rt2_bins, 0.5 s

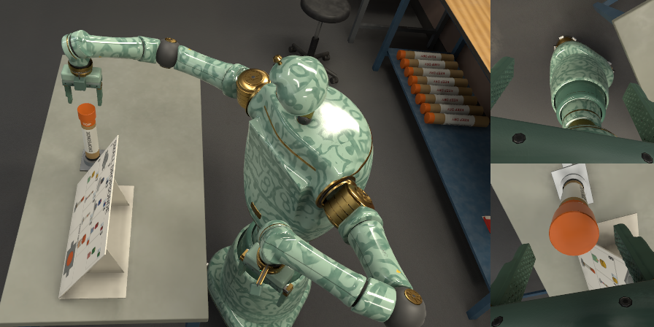R 511 -520 298, 2 1 -100, -88 47 -1, 80. L 344 287 327, 0 0 -100, 36 -93 0, 110. Base. Camera 785 649 1409, -42 -50 -76, -85 50 15

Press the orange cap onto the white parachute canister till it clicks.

0 101 67 155 128 128 128 69 128 128 128 128 128 128 0 128 128 128
